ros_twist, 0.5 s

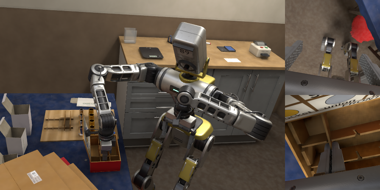R 475 -147 40, 0 0 -100, -68 -73 0, 2. L 376 148 263, 0 0 -100, 0 -100 0, 110. Base. Camera 1248 521 995, -72 -47 -50, -59 80 11

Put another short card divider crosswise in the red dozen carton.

right_twist: {linear: {x: -0.001, y: 0.001, z: 0.020}, angular: {x: 0.00, y: 0.00, z: 0.00}}
right_gripper: {position: 0.014}
left_twist: {linear: {x: 0.000, y: 0.000, z: 0.000}, angular: {x: 0.00, y: 0.00, z: 0.00}}
left_gripper: {position: 0.110}
cmd_vel: {linear: {x: 0.000, y: 0.000}, angular: {z: 0.000}}
